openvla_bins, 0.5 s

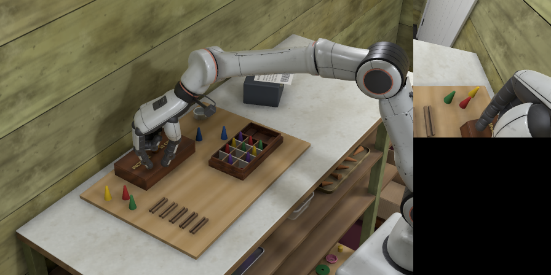R -127 61 1764, -1 81 58, -98 9 -15, 6, tips 21 46 176, 22 87 178, 9 62 106, -14 57 94, -30 56 84. Camera 1182, -2 -81 -59

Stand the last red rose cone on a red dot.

71 152 103 129 128 127 12 128 128 128 128 128 128 128 128 128 128 128 128 128 128 128
